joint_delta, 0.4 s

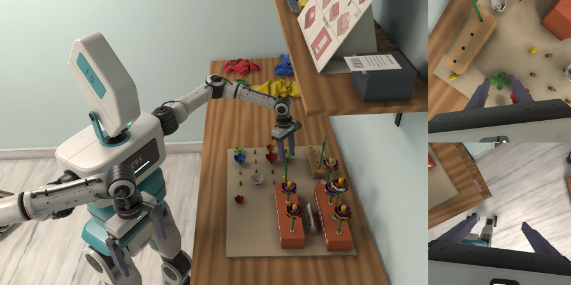R joints -31 137 57 105 132 -92 51, 384 -217 341, 0 0 -100, 0 -100 0, 128. L joints 100 92 -114 76 97 -70 -28, 370 645 43, 14 -3 -99, -19 -98 0, 56. Torso joints 389. Base. Camera 945 -559 1164, -50 61 -61, 80 59 -8

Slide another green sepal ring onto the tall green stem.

L511507521507488470504497 B500500500
